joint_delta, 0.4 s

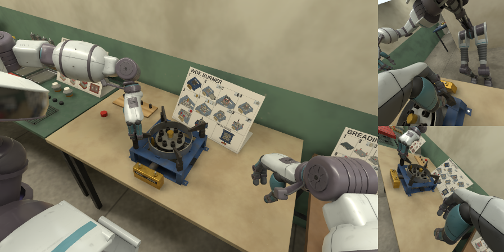R joints 137 101 -94 129 100 -65 -7, 504 -428 241, -1 -1 -100, 82 58 -1, 36, tips 21 30 153, 34 86 154, 9 87 154. L joints 129 48 -101 114 130 -70 -77, 546 85 165, 0 -3 -100, 68 74 -2, 5, tips 21 -45 153, 34 -69 154, 9 -70 154. Torso joints 390. Base. Camera 102 -351 768, 67 30 -68, 46 -88 6

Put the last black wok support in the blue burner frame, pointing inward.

R500500500500500500500501t500500500i500499500 L491501499500492505497495t503482494i498510496m499509496 B500500500
